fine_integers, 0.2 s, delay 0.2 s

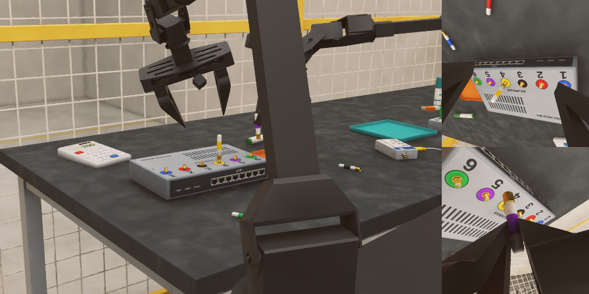R 529 6 131, 22 59 -78, -82 55 18, 7. L 492 190 173, 6 -44 -90, 61 72 -31, 66. Camera -217 846 376, 69 -68 -26, -70 -71 2
52938,552,13111,-11466,23094,6194,720,49220,18999,17316,9191,27306,-6022,6582

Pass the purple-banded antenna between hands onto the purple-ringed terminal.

55644,1347,10050,-11813,22091,4212,0,49199,19407,17394,9230,27405,-6136,6581
